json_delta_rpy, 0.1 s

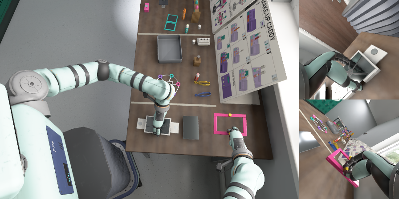R 699 -126 101, 32 25 -91, 38 85 36, 1, tips 13 33 103, 22 49 107, 5 43 104. L 446 48 16, -1 -1 -100, 50 86 -2, 69, tips 13 2 105, 18 -79 105, 4 -80 105. Base. Camera 362 -134 850, 11 35 -93, 92 -39 -4

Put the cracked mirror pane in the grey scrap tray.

{"right": {"grip": 0.00}, "left": {"position": {"x": 1.9, "y": 2.0, "z": 7.2}, "rotation": {"roll": -0.4, "pitch": -0.4, "yaw": 0.8}, "grip": 0.67}}
